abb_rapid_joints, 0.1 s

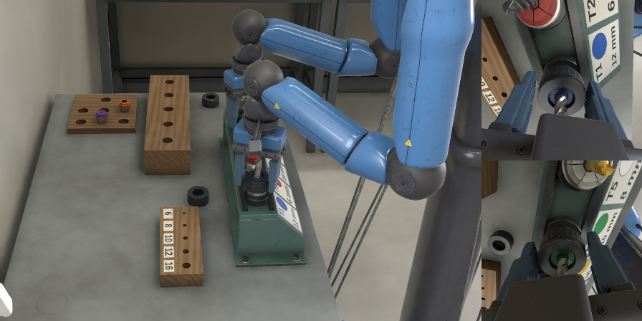R joints -5 -14 121 0 -108 63, 344 -192 157, 0 0 -100, -85 -53 0, 56. L joints -34 -11 120 0 -108 -72, 311 60 159, 0 0 -100, -96 28 0, 56. Torso joints 837. Base. Camera 322 1204 947, 2 -84 -54, -100 -4 4
T_ROB_R: MoveAbsJ [-5.1,-13.5,121.3,-0.2,-107.7,62.9], vmax, fine, tool0;
T_ROB_R: g_MoveTo 56.3;
T_ROB_L: MoveAbsJ [-34.1,-11.5,119.7,0.0,-108.1,-72.0], vmax, fine, tool0;
T_ROB_L: g_MoveTo 56.5;
Set_torso [836.6];
Set_base [0.0,0.0,0.0];

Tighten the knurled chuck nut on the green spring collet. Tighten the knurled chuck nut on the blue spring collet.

T_ROB_R: MoveAbsJ [-5.1,-13.5,121.2,-0.1,-107.6,35.9], vmax, fine, tool0;
T_ROB_L: MoveAbsJ [-34.1,-11.4,119.6,-0.1,-108.0,-47.0], vmax, fine, tool0;
Set_base [-0.1,-0.1,0.0];
